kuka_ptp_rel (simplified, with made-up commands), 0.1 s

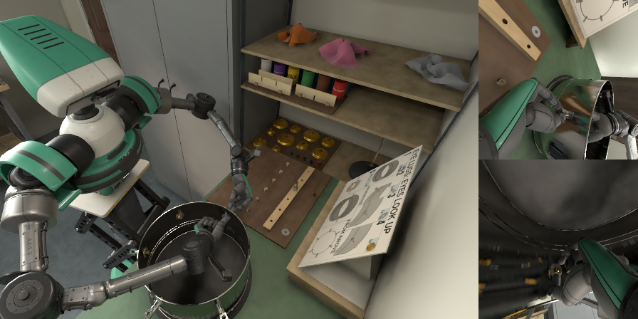R joints 73 53 -84 97 134 -55 140, 462 -28 115, 21 98 -1, -50 10 -86, 10, tips 18 29 106, 18 65 108, 6 43 68, -10 41 60, -22 40 54. L joints 53 52 -67 101 117 -35 70, 473 12 114, -22 -98 1, -69 16 70, 0, tips 14 -38 124, 16 -53 125, 7 -45 64, -10 -43 57, -22 -41 52. Torso joints 346. Base. Camera 664 -488 833, -23 70 -68, 95 32 0

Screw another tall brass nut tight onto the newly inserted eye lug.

R: PTP_REL {A1 0.21, A2 1.20, A3 -0.51, A4 2.81, A5 -4.72, A6 3.76, A7 -0.91}
R: GRIP(9.8)
R: SET_thumb({thumb_x -1.0, thumb_y -0.6, thumb_z -0.7})
R: SET_middle({middle_x 0.0, middle_y 0.7, middle_z 1.2})
L: PTP_REL {A1 3.31, A2 -1.97, A3 -1.50, A4 -3.31, A5 1.59, A6 -7.51, A7 8.38}
L: GRIP(0.3)
